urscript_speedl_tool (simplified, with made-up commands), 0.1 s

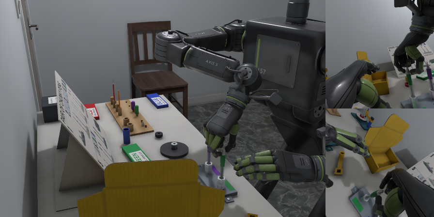R 160 481 785, 0 100 0, -76 0 -65, 9, tips 17 30 107, 18 64 108, 7 44 74, -10 40 65, -21 40 59. L 219 478 696, -72 61 32, 69 66 30, 96, tips 15 12 123, 21 -106 124, 4 -106 125, -13 -107 122, -28 -104 102. Base. Camera 600, 0 40 92, 100 1 0

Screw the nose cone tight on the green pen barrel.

right: speedl(in_tool([0.000, 0.000, 0.000, 0.00, 0.00, -0.52]), a=5)
right: rq_move(232)
right: set_thumb([0.000, 0.000, 0.000])
right: set_index([0.000, 0.000, 0.000])
right: set_middle([0.000, 0.000, 0.000])
right: set_ring([0.000, 0.000, 0.000])
right: set_little([0.000, 0.000, 0.000])
left: speedl(in_tool([0.000, 0.000, 0.000, 0.00, 0.00, 0.00]), a=5)
left: rq_move(0)
left: set_thumb([0.000, 0.000, 0.000])
left: set_index([0.000, 0.000, 0.000])
left: set_middle([0.000, 0.000, 0.000])
left: set_ring([0.000, 0.000, 0.000])
left: set_little([0.000, 0.000, 0.000])
set_base([0.000, 0.000, 0.00])
